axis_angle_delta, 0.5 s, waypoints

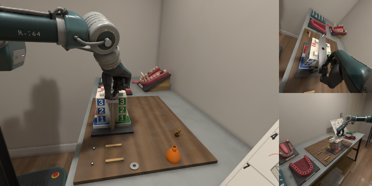R 459 -338 969, 0 -1 -100, 55 83 -1, 9, tips 18 30 107, 18 62 108, 6 45 63, -10 43 56, -22 42 51. Camera 378 -785 1151, 34 88 -34, 94 -35 5

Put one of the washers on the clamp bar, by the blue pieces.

position: 0.0 0.0 -0.1; rotation: 0.05 0.71 -0.71 0.4; gripper: 1.1; thumb: 0.0 -0.1 0.0; index: 0.0 0.2 0.0; middle: 0.0 0.0 0.0; ring: 0.0 0.0 0.0; little: 0.1 -0.2 0.1
